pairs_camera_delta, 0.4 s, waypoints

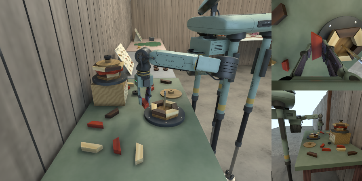R 44 55 895, 3 91 42, 95 -16 28, 29. Base. Camera 531, -4 -91 -42

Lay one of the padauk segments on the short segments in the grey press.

position x=+53 y=+1 z=-11 rotation rx=-0.2 ry=-6.0 rz=-3.3 grip=-8 | base forward=+0 left=+0 turn_left=+0.0
